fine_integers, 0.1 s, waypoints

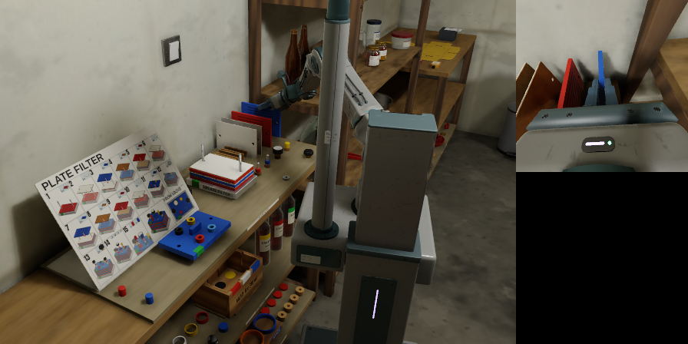R 682 482 143, 25 83 -49, 96 -29 0, 9. Base. Camera -1087 77 833, 85 20 -48, 23 -97 0
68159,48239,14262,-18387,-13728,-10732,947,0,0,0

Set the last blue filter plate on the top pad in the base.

67657,47282,21299,-18319,-13780,-10620,9,-10,1,-11
